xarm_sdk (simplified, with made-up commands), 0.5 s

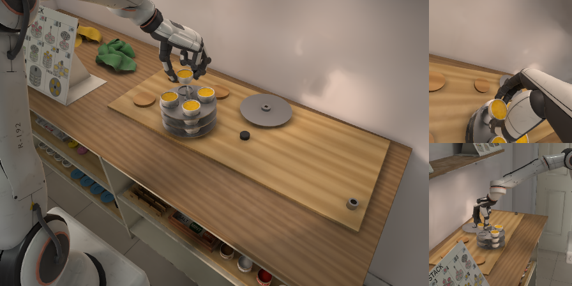R 684 177 1012, 1 -1 -100, 82 -58 2, 47, tips 21 32 176, 34 100 178, 9 100 177, -15 61 79, -31 60 72. Base. Camera 55 -348 1514, 60 39 -70, 55 -83 1
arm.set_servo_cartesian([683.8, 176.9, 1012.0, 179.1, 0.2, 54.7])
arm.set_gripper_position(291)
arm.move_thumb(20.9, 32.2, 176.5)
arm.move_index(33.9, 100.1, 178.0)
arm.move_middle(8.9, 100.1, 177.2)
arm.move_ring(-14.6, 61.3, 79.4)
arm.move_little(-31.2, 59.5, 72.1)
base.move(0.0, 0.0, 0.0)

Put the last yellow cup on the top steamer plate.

arm.set_servo_cartesian([683.1, 177.6, 1005.7, 179.9, -0.2, 54.8])
arm.set_gripper_position(198)
arm.move_thumb(22.1, 46.9, 173.8)
arm.move_index(32.8, 91.4, 176.2)
arm.move_middle(8.7, 93.7, 175.2)
arm.move_ring(-14.9, 61.7, 79.0)
arm.move_little(-30.6, 59.5, 72.1)
base.move(0.0, 0.1, 0.0)
